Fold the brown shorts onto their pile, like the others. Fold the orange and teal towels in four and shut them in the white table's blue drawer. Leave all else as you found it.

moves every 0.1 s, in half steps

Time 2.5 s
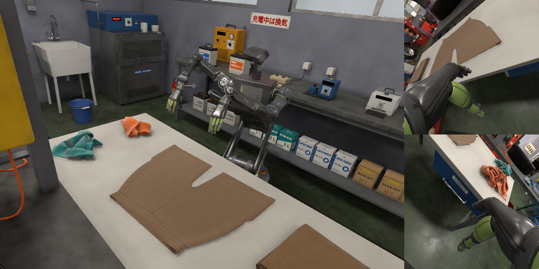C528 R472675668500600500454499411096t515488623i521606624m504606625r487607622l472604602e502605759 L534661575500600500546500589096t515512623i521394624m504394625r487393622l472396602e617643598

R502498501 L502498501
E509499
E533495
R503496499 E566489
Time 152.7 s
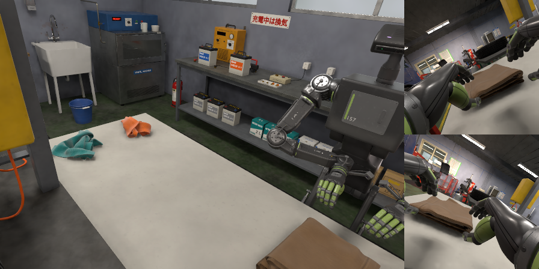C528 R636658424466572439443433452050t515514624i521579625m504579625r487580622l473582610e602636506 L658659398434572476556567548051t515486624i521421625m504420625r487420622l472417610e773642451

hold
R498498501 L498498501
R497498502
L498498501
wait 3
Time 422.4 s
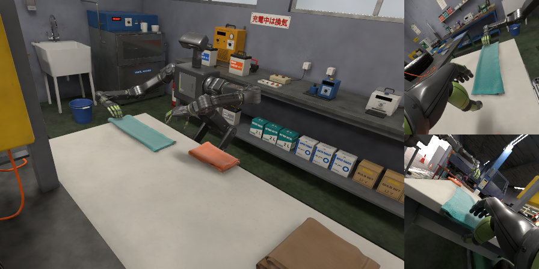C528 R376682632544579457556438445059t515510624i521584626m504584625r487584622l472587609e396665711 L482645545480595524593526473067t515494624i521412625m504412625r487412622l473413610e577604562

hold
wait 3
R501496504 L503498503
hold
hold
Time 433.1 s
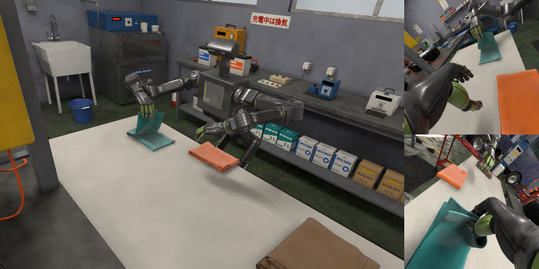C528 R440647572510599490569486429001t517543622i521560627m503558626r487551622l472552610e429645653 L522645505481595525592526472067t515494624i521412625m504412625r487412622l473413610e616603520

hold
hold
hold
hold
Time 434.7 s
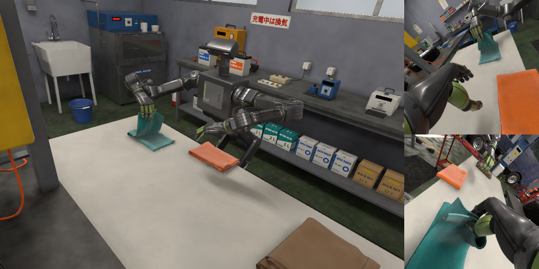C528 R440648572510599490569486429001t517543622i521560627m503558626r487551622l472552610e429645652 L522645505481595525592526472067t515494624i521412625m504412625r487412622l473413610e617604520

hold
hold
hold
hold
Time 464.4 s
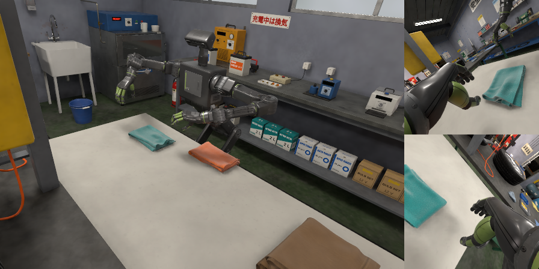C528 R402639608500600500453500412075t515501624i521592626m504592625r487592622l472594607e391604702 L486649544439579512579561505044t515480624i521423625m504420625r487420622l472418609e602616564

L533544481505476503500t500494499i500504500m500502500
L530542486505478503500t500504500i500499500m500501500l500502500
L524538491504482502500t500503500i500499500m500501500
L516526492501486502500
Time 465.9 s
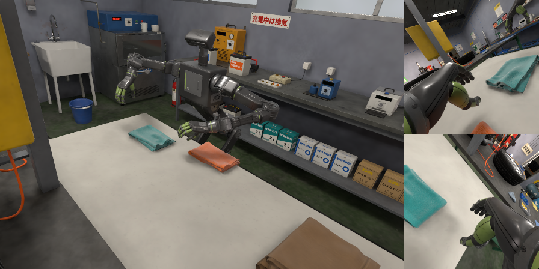C528 R402639608500600500453500412075t515501624i521592626m504592625r487592622l472594607e391604702 L493659540436577504576562521046t515484624i521422625m504422625r487421622l473420609e608629573

hold
Le500508503
Le499526508
L501498502e496544514
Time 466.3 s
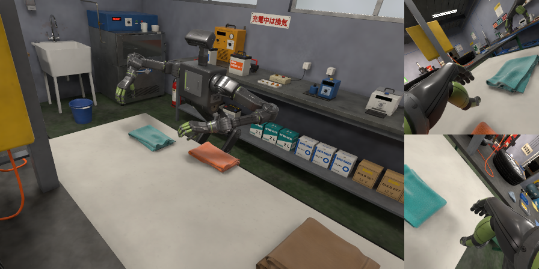C528 R402639608500600500453500412075t515501624i521592626m504592625r487592622l472594607e391604702 L493659540436577504576562521046t515484624i521422625m504422625r487421622l473420609e608631574

Le495550517
Le490558519
L501498502e484566521
L500496500500498500500e478572523
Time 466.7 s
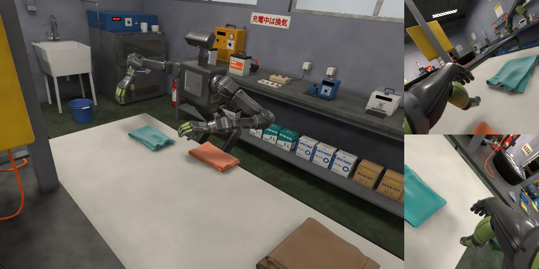C528 R402639608500600500453500412075t515501624i521592626m504592625r487592622l472594607e391604702 L493659539436577504576562521046t515484624i521422625m504422625r487421622l473420609e606644578

L501498502e469576525
L501498502e460580527
Le461564522
hold
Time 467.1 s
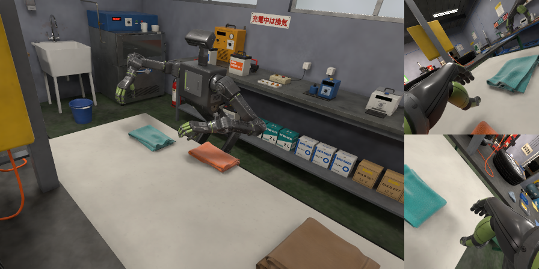C528 R402639608500600500453500412075t515501624i521592626m504592625r487592622l472594607e391604702 L493659539436577504575562521046t515484624i521422625m504422625r487421622l473420609e598660584

hold
R509506492 L498498501499504498500
R517512483 L497498503497510500500
R525518474 L493502501497514500500
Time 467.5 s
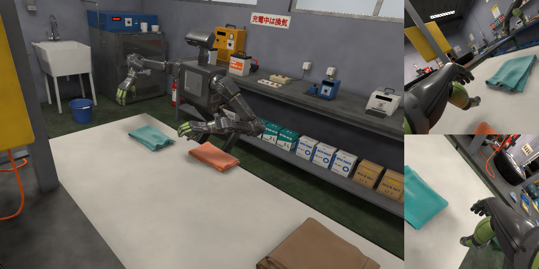C528 R404641605500600500453500412075t515501624i521592626m504592625r487592622l472594607e391604699 L492659540436577506577562517046t515484624i521422625m504422625r487421622l473420609e597661583

R532522469 L490504500497516500500
R536528465500502500500 L488504504496518498500
R538530464 L487504506494520499500
R538530464 L484506508494522499500
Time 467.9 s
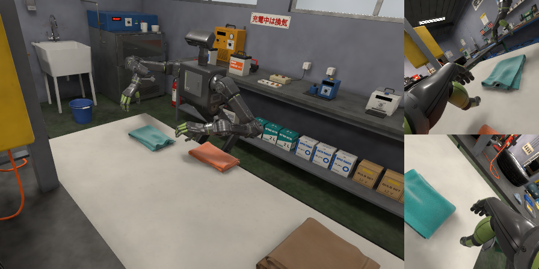C528 R412648597500600500452500412075t515501624i521592626m504592625r487592622l472594607e391606689 L489661540438578513578562503046t515484624i521422625m504422625r487421622l473420609e593661578

R536532465 L482508510496522501500
R534534469 L480510511496520501500
R533534471499502498500 L479510512496520498500
R533534471e512510457 L477510513496520498500
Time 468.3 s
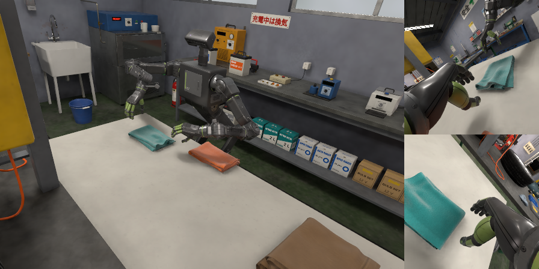C528 R419656589500600500451500413075t515501624i521592626m504592625r487592622l472594607e393610679 L484664543441578520578561489046t515484624i521422625m504422625r487421622l473420609e587662573

R533536474 L476510515494522499500
R531536475 L474512516496524501500
R530536476 L473512517494526502500
R528536477 L470518520494528502500
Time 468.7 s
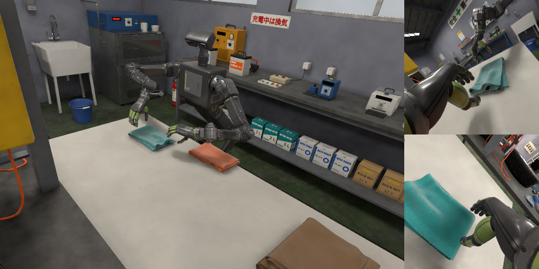C528 R426664583500600500451500413075t515501624i521592626m504592625r487592622l472594607e396613670 L479667546445579528574561471046t515484624i521422625m504422625r487421622l473420609e578664569

R528538480 L466520522494530502500
R525536483 L466520522496528501500
R521534485 L468518524496526501500
R517526489 L474514521497520503500
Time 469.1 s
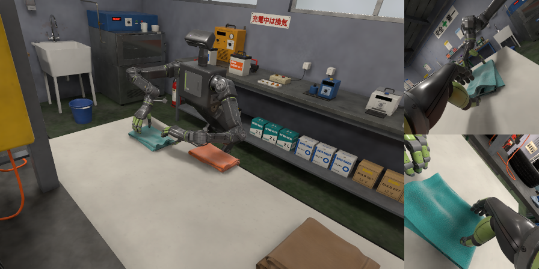C528 R431672578500600500451500413075t515501624i521592626m504592625r487592622l472594607e399618664 L471672551451579536565561455046t515484624i521422625m504422625r487421622l473420609e566666565

R512520493 L480510516497514503500
R506510498 L489504509498508501500
hold
L500498503
hold
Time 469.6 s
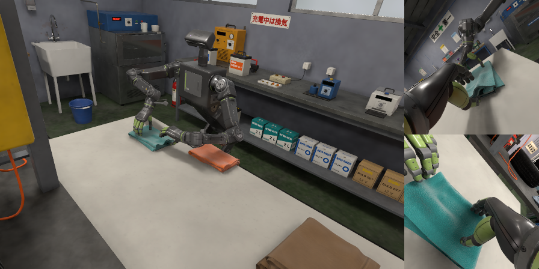C528 R432675577500600500451500413075t515501624i521592626m504592625r487592622l472594607e400620662 L469673553452579538562561451046t515484624i521422625m504422625r487421622l473420609e562666564

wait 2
R500500503
hold
R501500502
R501500502
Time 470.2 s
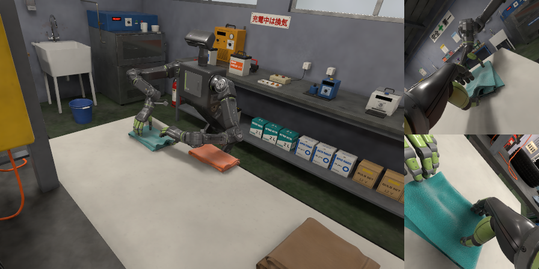C528 R432675577500600500451500413075t515501624i521592626m504592625r487592622l472594607e400621662 L469673553452579538562562451046t515484624i521422625m504422625r487421622l473420609e562666564

R500502503
hold
R500500503
hold
R501500502
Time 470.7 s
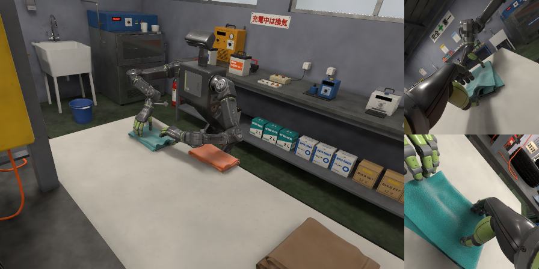C528 R432676577500600500451500413075t515501624i521592626m504592625r487592622l472594607e400621662 L469673553452579538562561451046t515484624i521422625m504422625r487421622l473420609e562666564

R501500502
R500500503
R500500503
R500500503
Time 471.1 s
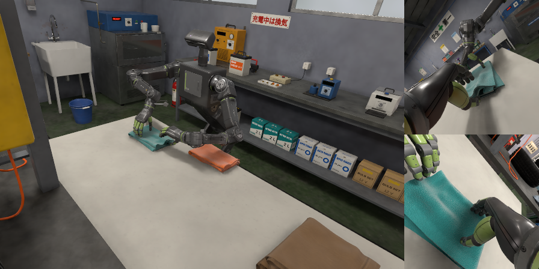C528 R432676577500600500451500413076t515501624i521592626m504592625r487592622l472594607e400621662 L469673553452579538562561451046t515484624i521422625m504422625r487421622l473420609e562666564

R500500503
hold
hold
L498500507
L493502511
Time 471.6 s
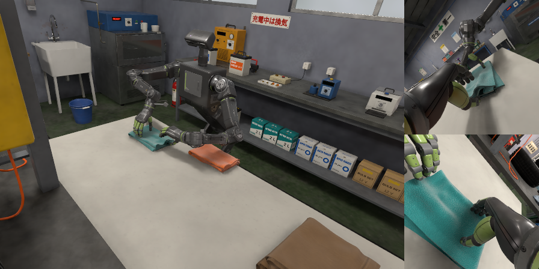C528 R432677577500600500451500413076t515501624i521592626m504592625r487592622l472594607e400621662 L469673553452579538562561451046t515484624i521422625m504422625r487421622l473420609e562666565

R500500503 L490502513
L487502516
L485500520
L482498519
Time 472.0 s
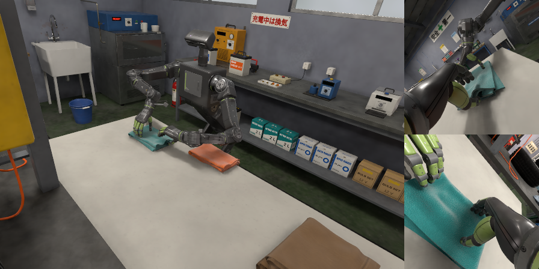C528 R432677577500600500451500413076t515501624i521592626m504592625r487592622l472594607e400622662 L467674556452579538562561451046t515484624i521422625m504422625r487421622l473420609e561668565

L479498522
R501500502 L478498523
L479498522
R500500503 L481498521
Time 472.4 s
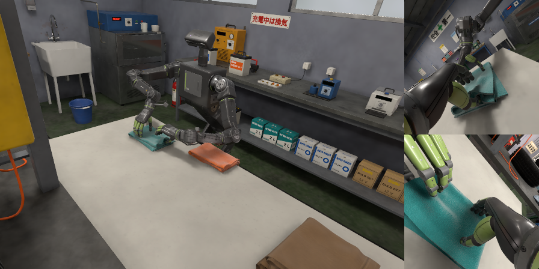C528 R432677577500600500451500413076t515501624i521592626m504592625r487592622l472594607e400622662 L462674560452579538562561451047t515484624i521422625m504422625r487421622l473420609e558669566

L485498517
Rm500500501 L490498513
L499498514
R500500503 L507498518
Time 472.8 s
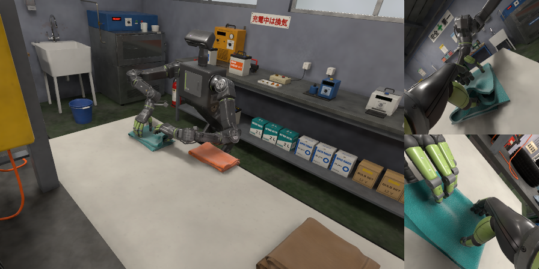C528 R432677577500600500451500413076t515501624i521592626m504592626r487592622l472594607e400622662 L460674563452579538562561451047t515484624i521422625m504422625r487421622l473420609e557670567

Ri500499500 L515498521
L519498523
L519498523
R500500503t500501500m500500499 L518498522
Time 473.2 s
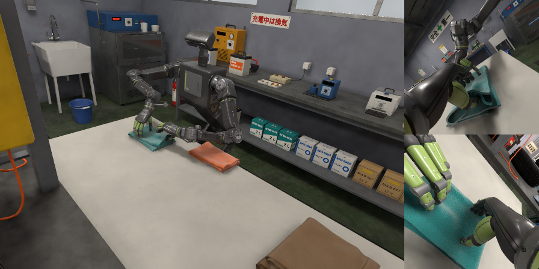C528 R432677577500600500451500413076t515501624i521592625m504592626r487592622l472594607e400622662 L463674568452579538562561451047t515484624i521422625m504422625r487421622l473420609e562671569

L518498519
L518496519e523494507
L518496519
R501500502 L519498518
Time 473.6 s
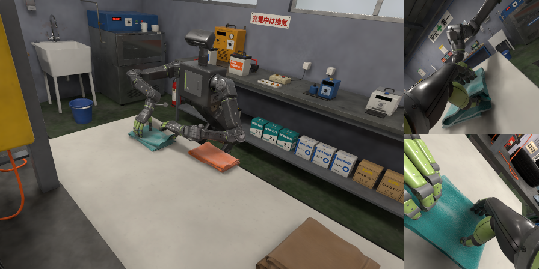C528 R432677577500600500451500413075t515502624i521592625m504592625r487592622l472594607e400622662 L468674571452579538562561451047t515484624i521422625m504422625r487421622l473420609e567670571

Rm499500500 L519498518
L518498516
Rm500500501 L517498515
Rt500500501 L516496513
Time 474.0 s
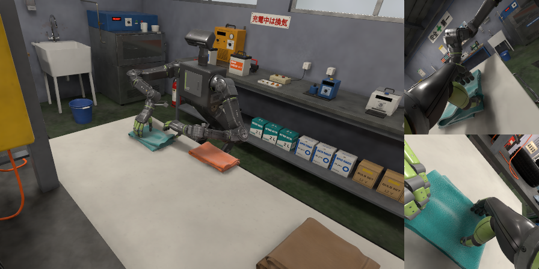C528 R432677577500600500451500413075t515502624i521592625m504592625r487592622l472594607e400622662 L472674574452579538562562451047t515484624i521422625m504422625r487421622l473420609e572670573

Ri501500500 L514496511
L512498508
R500500503i500499500r500497500l500497501
Rt501510500i500494500m500497499r500495500l500495502
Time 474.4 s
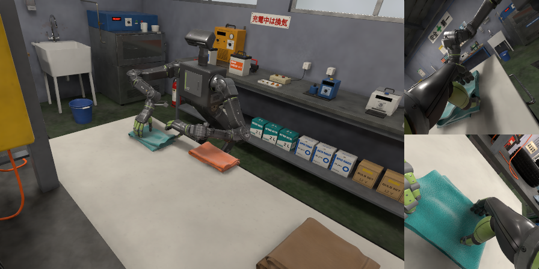C528 R432677577500600500451500413075t515502625i521592625m504592626r487592622l472593608e400622662 L474674576452579538562562451047t515484624i521422625m504422625r487421622l473420609e575670574

Rt501522499i499488500m500494499
Rt501529497i499484500m500492499r500497500
Rt501518498m500491500r500493500l500494500
Rt500509498i500490499m500488500r500486500l500487500
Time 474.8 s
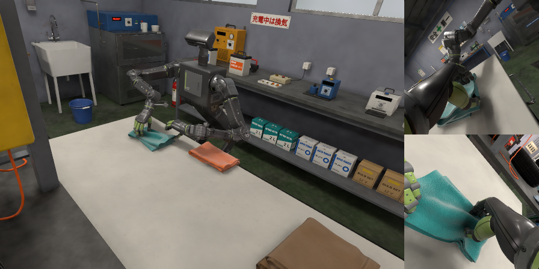C528 R432677577500600500451500413038t516527623i520577626m504584625r487586622l472587610e400622662 L474674576452579538562562451047t515484624i521422625m504422625r487421622l473420609e575670574

Rt500501499i500492499m500489500r500485500l500486499
Rt500499500m500492500r500488500l500490499
Rt500497501m500495500r500493500l500494500
Rr500495500l500496500
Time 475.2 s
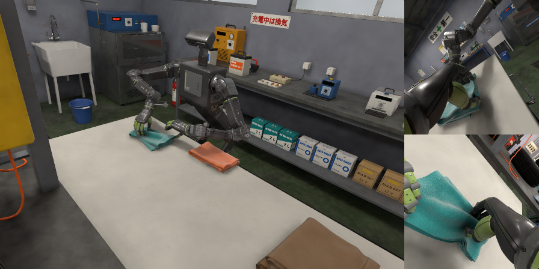C528 R432677577500600500451500413031t516526623i520571625m504573625r487570622l472571609e400622662 L474674576452579538562562451047t515484624i521422625m504422625r487421622l473420609e575670574

Rt499498500i501499500l500497500
Rt499499500m500498500r500497499l500497500
Rt499499500
hold
Rt499495501i500503501m500503501r500504501l500504501 L504498502
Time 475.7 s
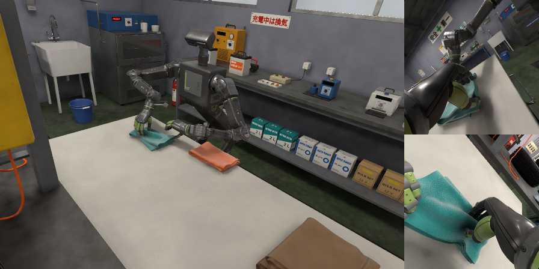C528 R432677577500600500451500413032t515524624i521570625m504571625r487566621l472567609e400622662 L474674576452579538562562451047t515484624i521422625m504422625r487421622l473420609e575670574

Ri500502501r500504500l500507501 L507498499
Rt500486500i500514500m500513500r501514501l500518500 L510496497
R500498503t500485501i500513501m500513501r500511501l500517499 L513496494
R500496503t500489500i500513500m500511500r500514500 L516496492
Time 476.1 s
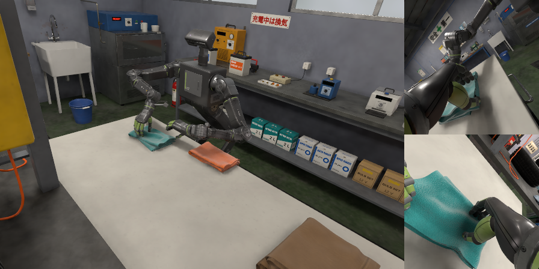C528 R432677578500600500451500413056t515511625i521581626m504583626r488578623l472585610e400622662 L476674574452579538562562451047t515484624i521422625m504422625r487421622l473420609e576669574

Rt500480499i500521499m500519499r500518500l501511497 L519494492
R498492501t501472495i500529495m500528497r500522499l501514495 L521492494
R498488501t501473493i500525493m500527496r500516499l500513494 L518492493
R500482503t500486495i500511496m500519496r500510499l499508496 L515494496
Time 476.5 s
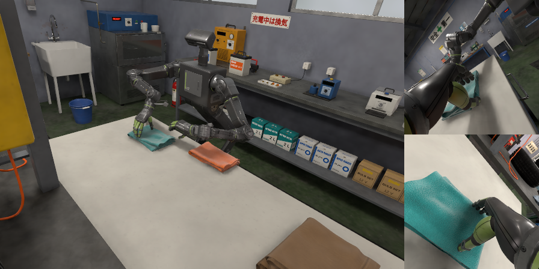C528 R432676577500600500451500413096t516483621i521612622m504611624r487602622l473599605e400621662 L481673572452579538562562451047t515484624i521422625m504422625r487421622l473420609e579668574

R500478503t500502501i500496502m500499501r500505500 L510494497
R500476503t499508504i500494503m500491503r500503500 L507494499
R501476502m500490503 L503496500
R501478502
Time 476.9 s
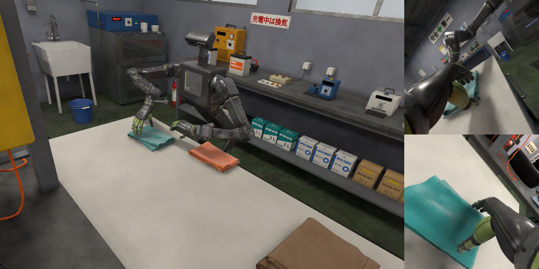C528 R432671578500600500451500413096t515486622i521606624m504609625r487607622l472604602e400619662 L482672571452579538562562451047t515484624i521422625m504422625r487421622l473420609e580667574

R501484502
R500492503
hold
hold
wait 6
